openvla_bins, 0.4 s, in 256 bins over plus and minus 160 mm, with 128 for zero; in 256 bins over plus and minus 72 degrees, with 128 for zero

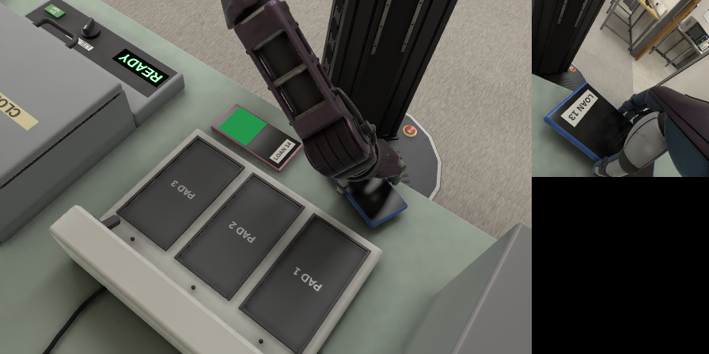R 152 2 729, -4 52 85, 85 -43 31, 67, tips 13 1 105, 18 80 106, 3 80 105, -11 80 102, -23 75 92. Camera 644, 4 -52 -85

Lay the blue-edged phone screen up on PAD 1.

129 116 108 128 128 128 164 127 128 128 128 128 128 128 128 128 128 128 128 128 128 128
